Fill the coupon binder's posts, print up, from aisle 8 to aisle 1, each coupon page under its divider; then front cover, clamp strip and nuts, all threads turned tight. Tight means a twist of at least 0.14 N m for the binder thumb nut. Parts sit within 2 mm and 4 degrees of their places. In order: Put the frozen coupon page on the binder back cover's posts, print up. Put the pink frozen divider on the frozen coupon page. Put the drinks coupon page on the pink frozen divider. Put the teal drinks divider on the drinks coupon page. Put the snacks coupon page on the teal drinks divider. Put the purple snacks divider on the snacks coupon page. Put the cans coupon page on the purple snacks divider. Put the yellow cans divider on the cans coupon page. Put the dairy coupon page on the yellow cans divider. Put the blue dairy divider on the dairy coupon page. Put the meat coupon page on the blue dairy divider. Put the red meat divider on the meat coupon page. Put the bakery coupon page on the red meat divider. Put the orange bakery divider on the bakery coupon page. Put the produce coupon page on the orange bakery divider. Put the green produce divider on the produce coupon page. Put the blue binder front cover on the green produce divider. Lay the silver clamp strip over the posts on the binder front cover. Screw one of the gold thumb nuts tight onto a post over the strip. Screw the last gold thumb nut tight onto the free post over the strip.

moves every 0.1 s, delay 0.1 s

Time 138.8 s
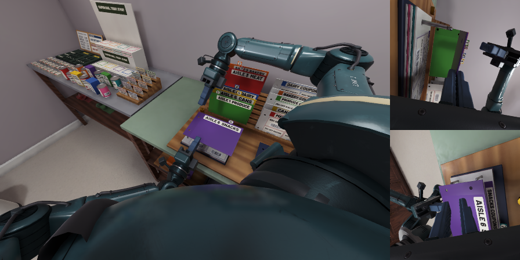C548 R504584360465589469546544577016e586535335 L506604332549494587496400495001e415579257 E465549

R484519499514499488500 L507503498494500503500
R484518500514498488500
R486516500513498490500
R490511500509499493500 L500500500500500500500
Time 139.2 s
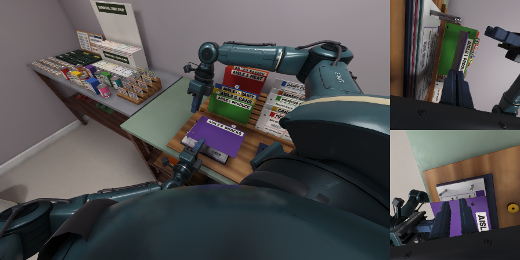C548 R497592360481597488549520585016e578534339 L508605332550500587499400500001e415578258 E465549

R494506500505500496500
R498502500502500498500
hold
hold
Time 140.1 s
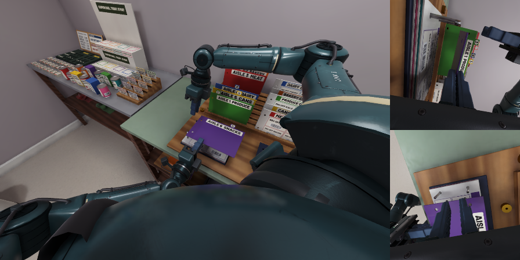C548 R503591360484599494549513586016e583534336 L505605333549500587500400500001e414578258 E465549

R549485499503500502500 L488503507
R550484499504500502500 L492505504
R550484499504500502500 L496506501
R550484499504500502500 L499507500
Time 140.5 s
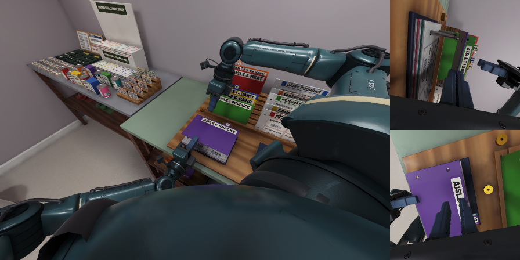C548 R521585359481598499549510587016e600534322 L501607335549500587500400500001e412577257 E465549

R550484499503501502500 L501507500
R550484499503501502500 L501506499
R550487499504500502500e522508459 L501504500
R550490499504500502500e519510461 L500502501
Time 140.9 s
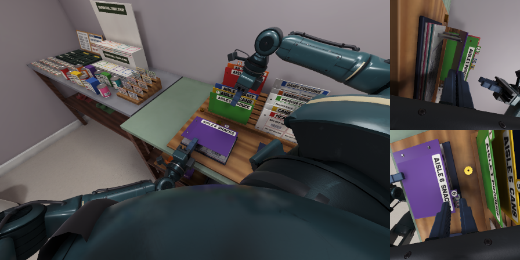C548 R543578359478597505550507586016e612536305 L502609335549500587500400500001e413579257 E465549

R551496499503500502500e517510460 L500501501
R553502499503500502500e514508460 L499501501500499500500
R552504499504500502500e511509461 L499501500
R552505499504501502500 L499501499
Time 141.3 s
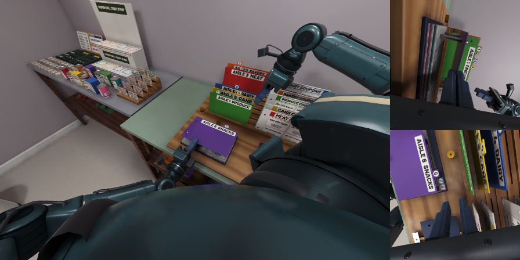C548 R565577359475596510549504587016e618540288 L501610336549500587500400500001e413579257 E465549

R551505499504501502500 L500501498500501500500
R549505499504500501500 L501501499500502500500
R538503499503500501500 L501500500
R526503499 L501500501500500500500
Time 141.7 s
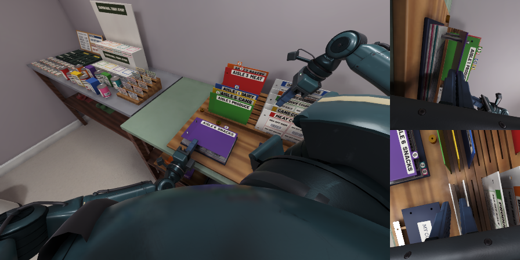C548 R586579358472595516550500587016e620543277 L501610335550500587500400500001e413579256 E465549

R513502499501500500500
L500500500
R500499500 L499500500500500499500
hold
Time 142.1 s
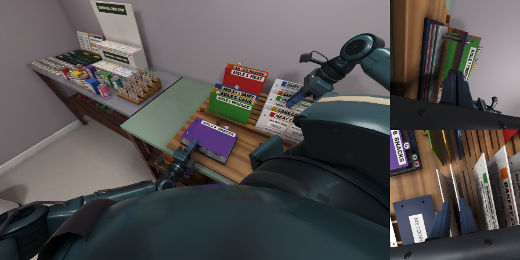C548 R591580358472594517550500587016e620543275 L502611336550500587500400500001e413579256 E465549

L500500500
hold
R500501500
R500505500 L500503500
R500511500e500504498 L500506500
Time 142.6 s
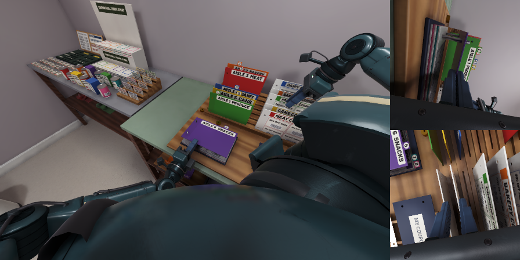C548 R591580358472594517550500587016e620543275 L501611336549500587499400500001e414580256 E465549

R501517501e500505497 L500508500
R501521502e500504497 L500507500
R501519501e500502497 L500504500
R500514500e500502497
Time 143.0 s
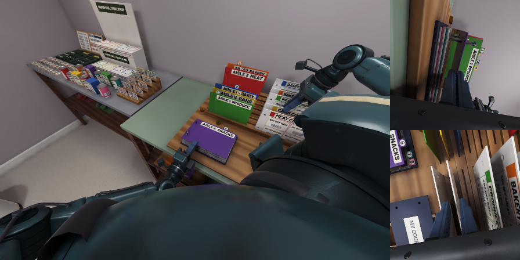C548 R592588358472594517550500587016e620544275 L501613336549500587499400500001e414581256 E465549

Re500502498
R500502500
hold
hold
R500500500500501500484 L500500500500500500516
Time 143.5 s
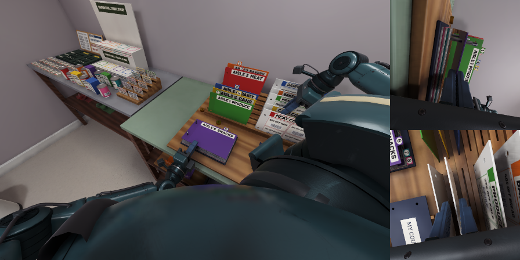C548 R592590358472594517550499587016e620545275 L501613336549500587499400500001e415581256 E465549

hold
R500500500500500500500
hold
hold
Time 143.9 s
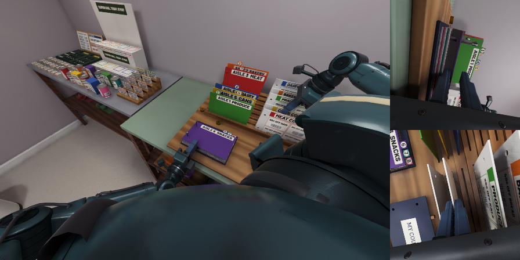C548 R592590358472594517550499586002e620545274 L501613336549500587499400500018e415581256 E465549

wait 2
R500499500
R500494500 L500500499
R500486500 L501500498
R500475500 L503500493
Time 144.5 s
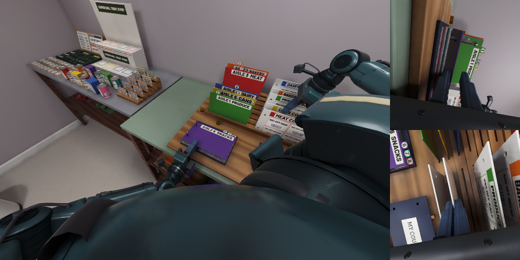C548 R592587358472594517550500586001e620544275 L502614335549500587499400500018e414581256 E465549

R499462501 L505500488
R500453501e500494509 L506500484
R500448500e499496514 L506500482
R500446500e499492516 L505497482502500499500
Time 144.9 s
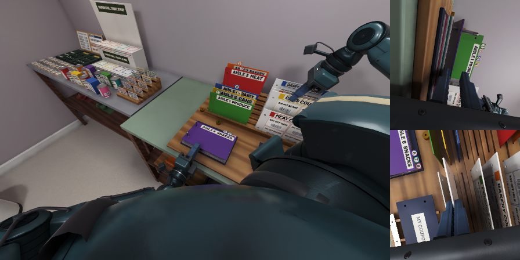C548 R591568358472594517550499586001e620542279 L504613329549500587499400500017e414582254 E465549

R500445500e499481516 L501491484505500498500e496503494
R494452500498500501500e498473515 L495485489508500495500e495500494
R484461499495500503500e497472514 L488477493513500493500
R471476498491499505500e496476515 L485474495516500491500
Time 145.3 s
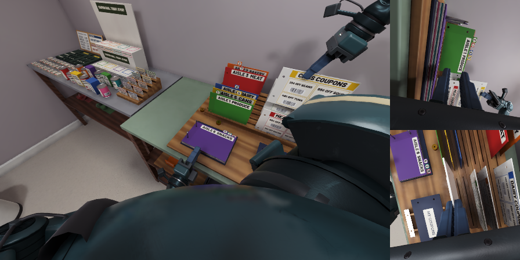C548 R588548358470594514550504586001e619532285 L502607324549487586493401489017e412584251 E465549

R460488498487499508500e494478518 L484471495517500491500
R453500496485500510500e493481519 L483472495516501491500
R450508495484500510500 L483473496516500491500
R449514493485500510500 L486476496514500492500
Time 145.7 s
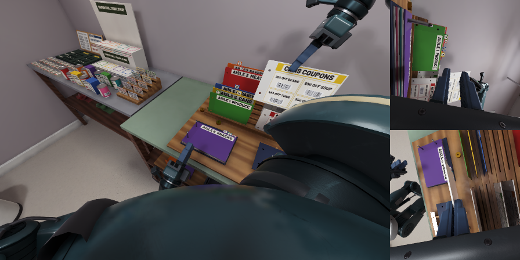C548 R570547357458591494548527583001e616525293 L495595322546460580480408466017e409583250 E465549

R450520492485500509500 L490483496510500494500
R451522491485500509500 L494490498506500497500
R450523491484500509500
R449524492484500509500
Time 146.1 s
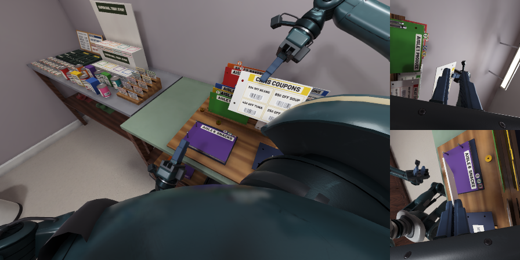C548 R548556353446581475543552574001e613527302 L492590321543450575475413457017e409583250 E465549

R450523492485500509500
R451522492485500509500 L500500500
R452522492485501509500
R452522493485501509500 L500499501
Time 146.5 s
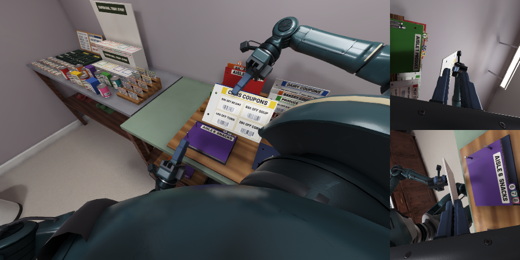C548 R527566349437565458535572560001e608531312 L492590321543450575475413457017e409583250 E465549

R452521494485500509500 L501498503
R458518495487500507500 L503496506
R469514496491500505500 L505494509
R483508497495500504500 L506493510e506496509
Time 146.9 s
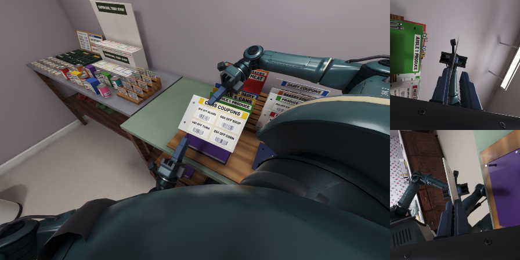C548 R509574347431549447526585545001e600538322 L493589323543450575475413457017e410582251 E465549

R493503499498500502500 L506494509
L504497506
L502498502
hold
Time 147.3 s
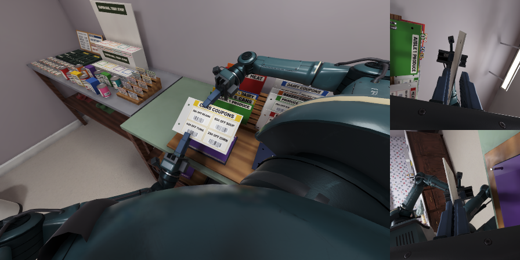C548 R507575347430547447525586544001e599539323 L495587326543450575475413457017e412581253 E465549

hold
hold
L500500500500500500482
hold
hold
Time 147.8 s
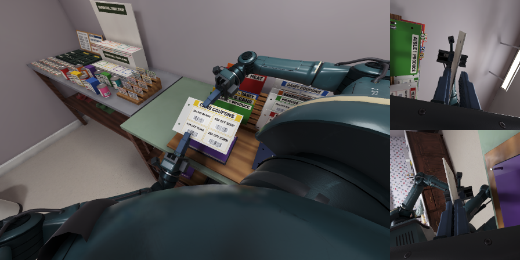C548 R507575347430547447525586544001e599539323 L495587326543450575475413457006e412581253 E465549

hold
hold
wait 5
R500500500500500500514
hold
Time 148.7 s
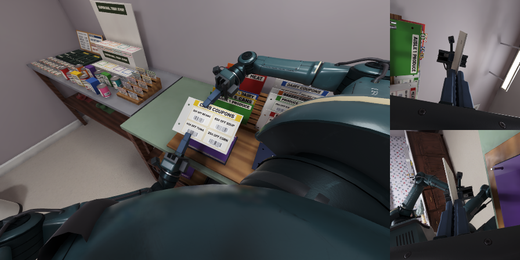C548 R507574346430547446525587544002e599539323 L495587326543450575475413457001e412581253 E465549

hold
hold
R501499501
R502497503
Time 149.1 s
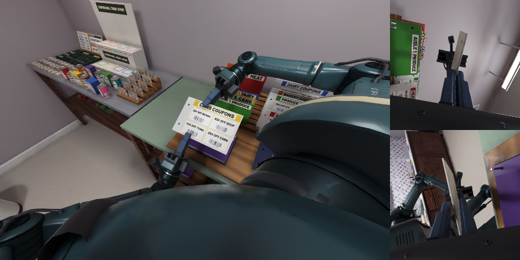C548 R508574347430547446525587544015e599539323 L495587326543450575475413457001e412581253 E465549

R506492511
R512484522
R515482527501500499500
R513487526503499496500 L500501500
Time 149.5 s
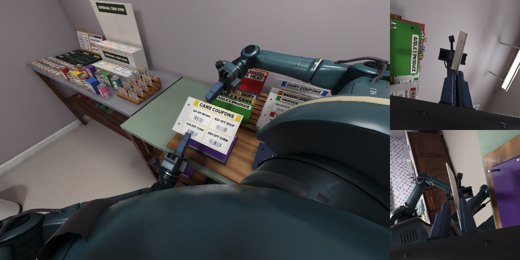C548 R512569354430548447525586544015e598539325 L495587326543450575475413457001e412581253 E465549

R506498519506497493500 L501504502498500501500
R498509511510496490500 L504509505495500502500
R493518504512495488500 L507516509491500504500
R492521501513495488500 L510523512487500507500
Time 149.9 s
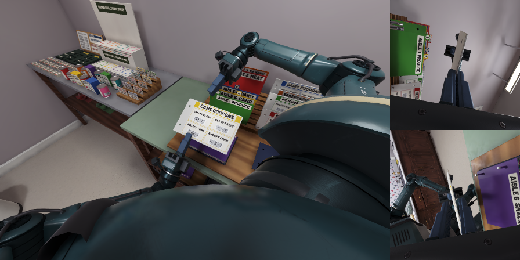C548 R512572360440563450533576556015e593540329 L497591328545457579478410463001e412582253 E465549

R490521501513495487500e491498508 L512526514485500509500e503497505
R488521500514496487500 L513525513484500509500e504496506
R486520500514497487500 L515521508484500509500e504497505
R485520499514498488500 L517516502484500508500
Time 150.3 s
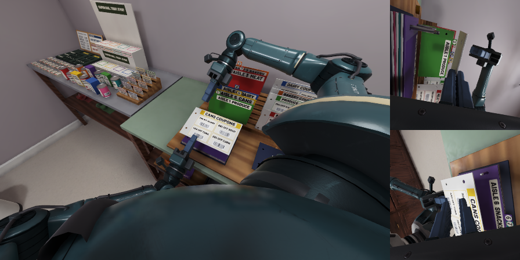C548 R507581360457581461542556571015e589540332 L502602333549482586491402485001e414581255 E465549

R483520500514499488500 L517511498487500507500
R484520500514499488500 L513506496491500505500
R484519500514498487500 L508503497494500503500
R484518500514498487500
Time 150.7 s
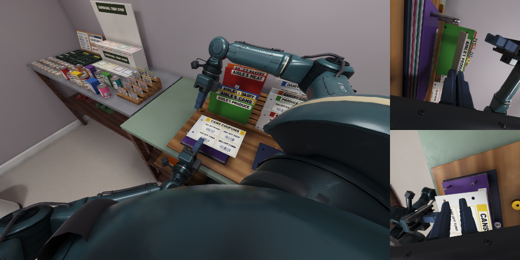C548 R500589360474594479548532582015e582541337 L508605332549499587499400500001e415580257 E465549

R486515500512499490500
R490512500509499493500
R494507500506499495500
hold
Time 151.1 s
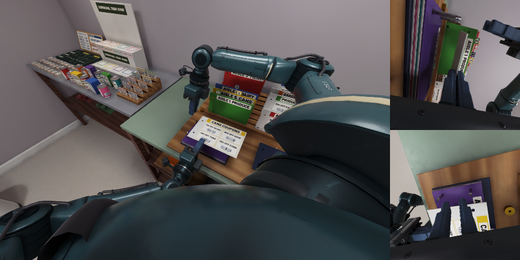C548 R496594360485599492549514586015e575543340 L508605332550500587499400500001e415580257 E465549

hold
hold
R508496503501501501500 L497500502
R517491506502501502500 L493500504
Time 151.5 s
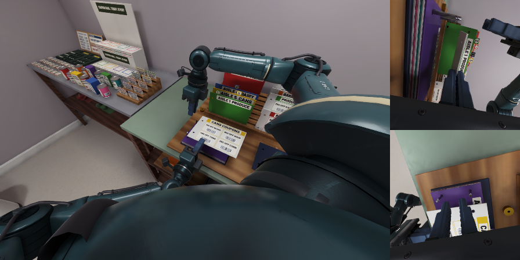C548 R497593360485599493550513586015e576542340 L508605332549500587499400500001e415580257 E465549

R528484510503500503500 L488500506
R537479513504500503500 L485501508
R543476516505500503500 L486503508
R544476516506500503500 L491504505
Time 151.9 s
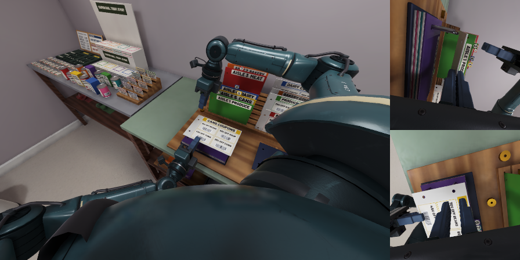C548 R511585366481598499549510586015e589539332 L502606335550500587499400500001e412579256 E465549

R544478516506501504500 L496505502
R545480517506501504500 L499506500
R546488517505500503500 L501507499
R547497517506500503500 L501507500500501500500
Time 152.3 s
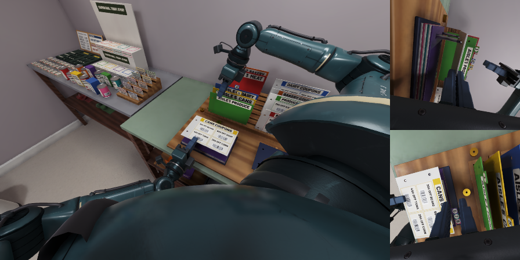C548 R533577374475597508549505587015e601535321 L501609335550500587499400500001e412580255 E465549

R547504517506501503500 L501505500
R546506516506501503500 L501503500
R536506513504500502500 L500501501500499500500
R525504509503500501500 L499501501500499500500
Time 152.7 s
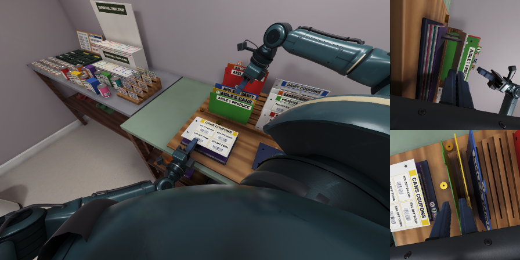C548 R549579379472595515550501587015e609532310 L501610336550500587499400500001e413580255 E465549

R512502505 L499501500
L499500498500500500500
R500500500500500500500 L500500498500501500500
hold
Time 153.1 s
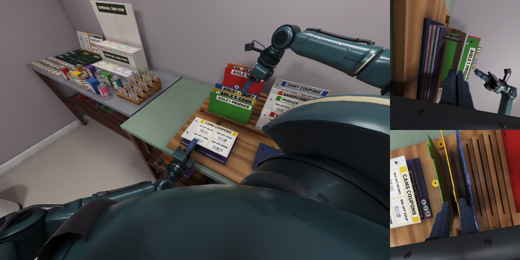C548 R552580381472594517550500587015e610531309 L501610335550500587499400500001e413580255 E465549

L501501501
hold
hold
L500500500
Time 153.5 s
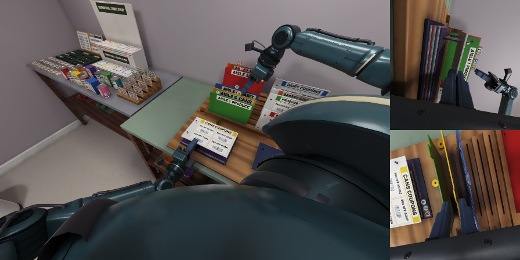C548 R552580381472594517550500587015e610531309 L501610336550500587499400500001e413580255 E465549

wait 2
R499505500 L500503500
R499511500 L500505500
R499518500e501503500 L500506500
R500522500e500504501 L500505500
R500520500
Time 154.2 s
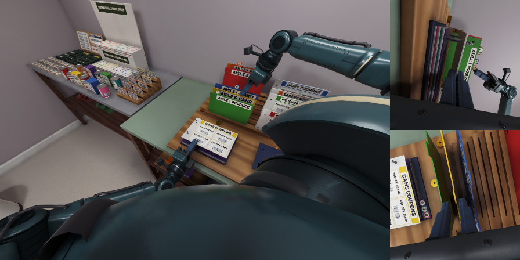C548 R552586381472594517550500587015e610532309 L501612336550500587499400500001e414581255 E465549

R500514500 L500501500
R500507500
hold
hold
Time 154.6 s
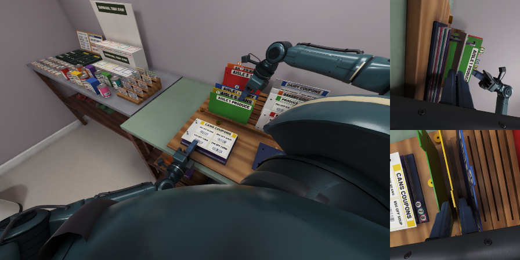C548 R552590381472594517550500587015e610532309 L501613336550500587499400500001e414582255 E465549

hold
R500500500500500501484 L500500499500499500516
hold
L500500500500500500500
hold
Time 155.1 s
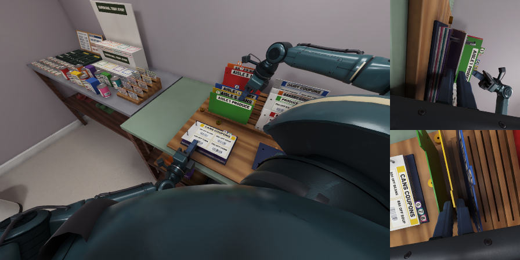C548 R552590381471594517550500587002e610532309 L501613335549500587499400500016e414582255 E465549

hold
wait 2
R500499500
R500494500 L500500499
R500486500 L501500497
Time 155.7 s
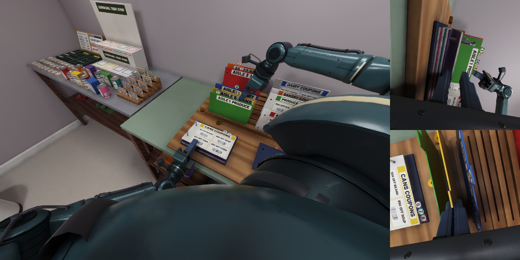C548 R552589381471594517550500587002e610532309 L501613335549500587499400500018e414582255 E465549

R499475500 L502500493
R499463500 L504500488
R500453501 L506500484
R500448501 L507500481
